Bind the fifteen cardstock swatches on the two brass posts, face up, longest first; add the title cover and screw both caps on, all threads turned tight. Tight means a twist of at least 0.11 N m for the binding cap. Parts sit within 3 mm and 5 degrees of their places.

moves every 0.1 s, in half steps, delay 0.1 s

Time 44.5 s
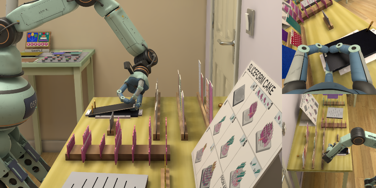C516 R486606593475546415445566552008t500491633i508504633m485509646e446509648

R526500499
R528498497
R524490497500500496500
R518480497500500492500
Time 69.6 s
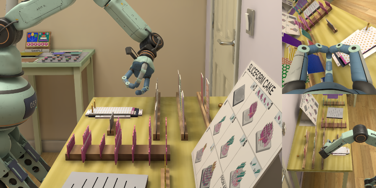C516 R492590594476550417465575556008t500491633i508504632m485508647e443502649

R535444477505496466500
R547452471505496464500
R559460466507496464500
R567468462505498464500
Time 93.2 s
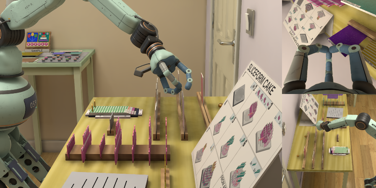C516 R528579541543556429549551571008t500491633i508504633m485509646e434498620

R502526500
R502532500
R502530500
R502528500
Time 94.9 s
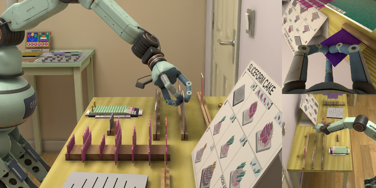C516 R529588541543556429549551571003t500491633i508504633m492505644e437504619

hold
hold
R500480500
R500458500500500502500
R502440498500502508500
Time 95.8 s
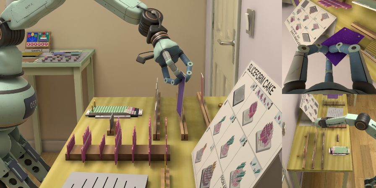C516 R527569540533561428543558569003t500490633i509504633m493504643e434498621

R442456510503506536500
R437478520501508536500
R437496530501508536500
R437512540501506538500
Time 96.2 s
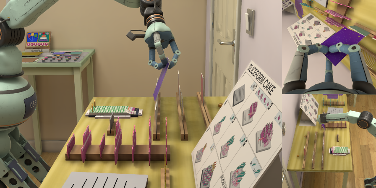C516 R514561543513568428530566568003t500490633i509503633m493504643e431492623

R441524548501506538500
R450534556499506536500
R456542563499504536500
R462546567501504536500
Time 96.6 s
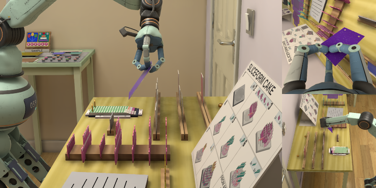C516 R502566554491569428514572568003t500490633i509503633m493504643e431490628

R464550571501504538500
R468554573499504538500
R472556575499502536500
R476560579501502536500
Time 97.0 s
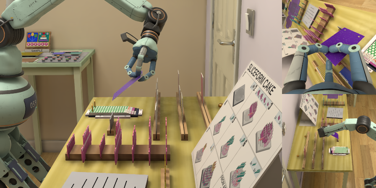C516 R493577570471564428495574567003t500490633i509503633m493504643e436494634

R478560579501502536500
R478560577501502536500
R480562577501502534500
R480558561501502530500
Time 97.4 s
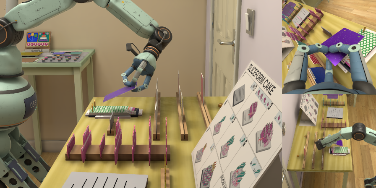C516 R488589587455554429476570568003t500490633i509503633m493504643e443505641

R479552545501502526500
R487530524500502514500
hold
hold
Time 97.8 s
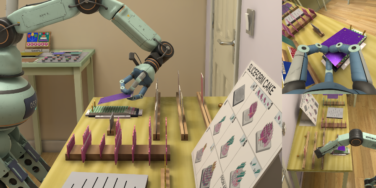C516 R484598595447546429467565568003t500490633i509503633m493504643e448515645

hold
R484496501500500502500
R468494501498500502500
R462496501498502502500
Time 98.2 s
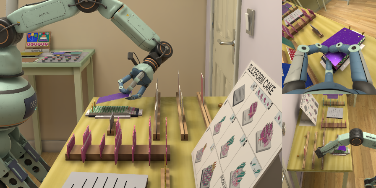C516 R482597595446546429466565568003t500490633i509503633m493504643e448514645

R466498501498502502500
R480500501
hold
hold
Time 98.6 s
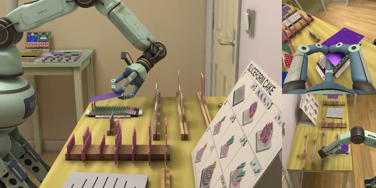C516 R476597595446545429466566567003t500490633i509503633m493504643e446510645

hold
R500504502
R500508502
R500512502
R500514500
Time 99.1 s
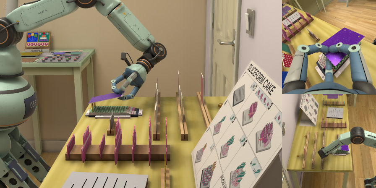C516 R476598596445545429466566567003t500490633i509503633m493504643e446510645

R502522500
R502528500
R500520500
hold
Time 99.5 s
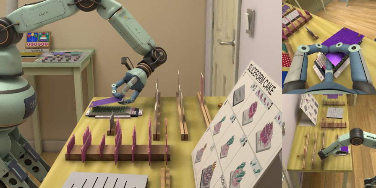C516 R476602596445544429466566567003t500490633i509503633m493504643e448514645

hold
Rm496502500
hold
Rm496502500
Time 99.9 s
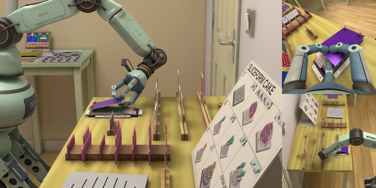C516 R476603596445545429466566567003t500490633i509504633m492505643e448514645

Rm496502500
Rm495503501
Rm496502502
Rm499501502
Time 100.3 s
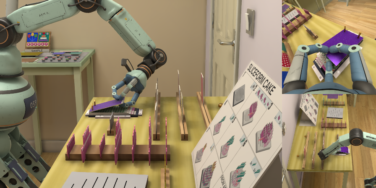C516 R476603596445545429466566567007t500491633i508504633m487507643e448514645

hold
Rm500500501
Rm500500501
hold
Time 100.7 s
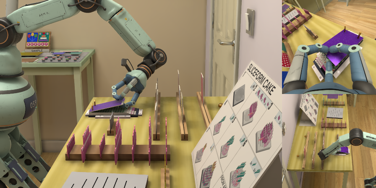C516 R476603596445545429466566567008t500491633i508504633m485509646e448514645

hold
R510500500
R522500499
R528500499
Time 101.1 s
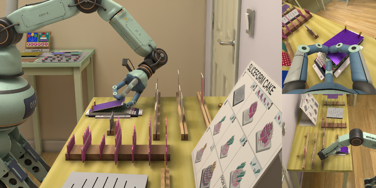C516 R478603596445545429466566567008t500491633i508504633m485509646e448515645

R528498499
R522490499500500496500
R518478499502498488500
R516460505501498476500
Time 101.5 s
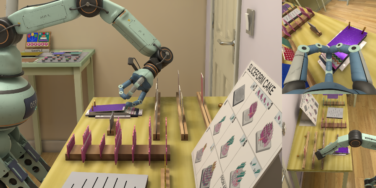C516 R483602596446546429468566568008t500491633i508504633m485509646e449518645

R514446512501500468500
R523444517503500464500
R533450521501500464500
R543456525501500464500
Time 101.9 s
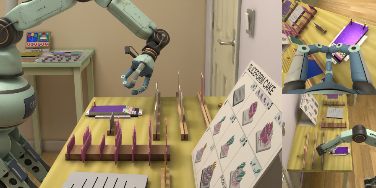C516 R488591598460558430484571568008t500491633i508504633m485509646e444504647

R553460526501500464500
R561464526501498464500
R565470526501498464500
R571474524503498464500
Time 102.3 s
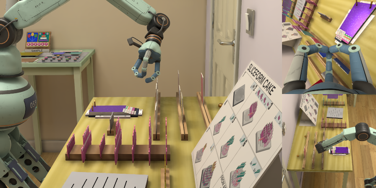C516 R501583604477568430503572569008t500491633i508504633m485509646e440497650

R575478522503498464500
R579482520503498464500
R581486515505498464500
R582488511505496464500
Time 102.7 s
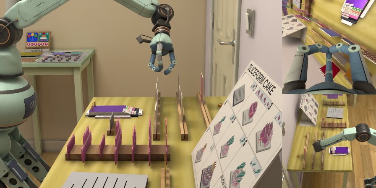C516 R518579609497573432522567571008t500491633i508504633m485509646e440496652

R580490507505496464500
R578494506505496464500
R578496502505494464500
R574500498507494464500
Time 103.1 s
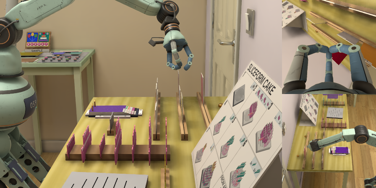C516 R536577611518574435537556574008t500491633i508504633m485509646e442500652

R568508496507494464500
R556518494505496464500
R542526495505496466500
R522520497503496478500
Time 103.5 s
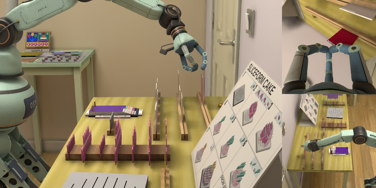C516 R550579611539569439548541577008t500491633i508504633m485509646e444504651

R506508498
hold
hold
R500514500
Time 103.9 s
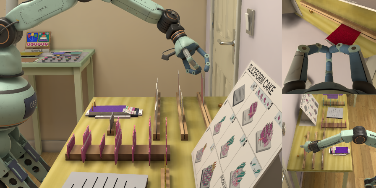C516 R552581610544567440549537579008t500491633i508504633m485509646e444504650

R502526500
R502530500
R500528500
R502528500
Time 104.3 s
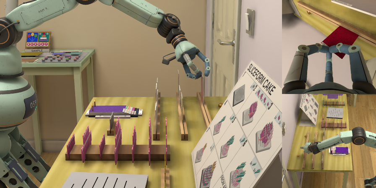C516 R553586610544567440549537579008t500491633i508504633m485509646e445507650

R506522500
R504512500
hold
hold
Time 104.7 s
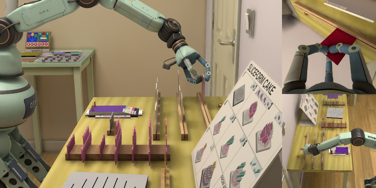C516 R553590610544567440549537579008t500491633i508504633m485509646e447510650

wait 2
Rm508495496
hold
Rm508495496
Rm507496497
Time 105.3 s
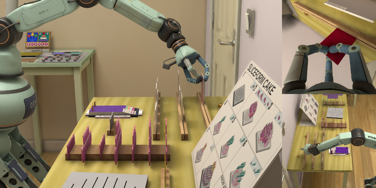C516 R553590610544567440549537579003t500491633i508504633m491505644e446510650

Rm507496497
hold
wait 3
R500480498
R500458498500500504500
